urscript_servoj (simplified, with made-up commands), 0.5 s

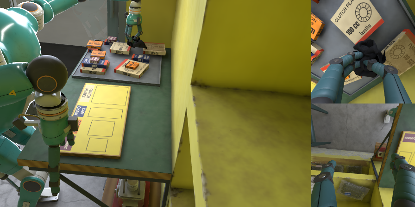R joints 130 127 -90 110 105 -102 -79, 340 -522 165, 0 -1 -100, 0 100 -1, 126, tips 0 -75 146, 12 74 147, -12 74 147. L joints 106 86 -69 86 -80 95 58, 547 393 107, -1 -1 -100, 84 54 -1, 0, tips 0 5 141, 12 -8 145, -12 -7 145. Torso joints 377. Base. Camera 472 -971 654, 14 81 -57, 99 -11 9
right: servoj([2.2776, 2.2209, -1.5710, 1.9138, 1.8359, -1.7839, -1.3804])
right: rq_move(0)
right: set_thumb([0.000, -0.075, 0.146])
right: set_index([0.012, 0.074, 0.147])
right: set_middle([-0.012, 0.074, 0.147])
left: servoj([1.8421, 1.4947, -1.1977, 1.4941, -1.3965, 1.6570, 1.0205])
left: rq_move(255)
left: set_thumb([0.000, 0.005, 0.141])
left: set_index([0.012, -0.008, 0.145])
left: set_middle([-0.012, -0.007, 0.145])
set_torso([0.377])
set_base([0.000, 0.000, 0.0000])

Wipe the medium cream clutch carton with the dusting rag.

left: servoj([1.8963, 1.2737, -1.2134, 1.1887, -1.4771, 1.6838, 1.0270])
left: set_thumb([0.000, -0.014, 0.130])
left: set_index([0.012, 0.011, 0.136])
left: set_middle([-0.012, 0.011, 0.136])
set_base([0.000, 0.000, 0.0001])
